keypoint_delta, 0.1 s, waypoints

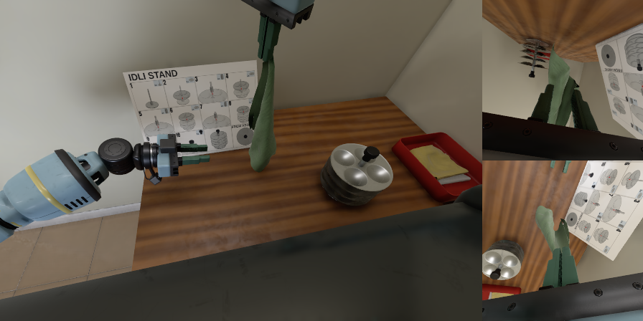R 48 170 390, -4 98 19, -71 -16 69, 2. L -105 418 335, 93 26 26, -27 -1 96, 29. Base. Camera 568, 0 80 60, 100 0 0

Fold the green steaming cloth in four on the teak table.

R501500500503501497496500504 L500499499500502501500502501 B500500500
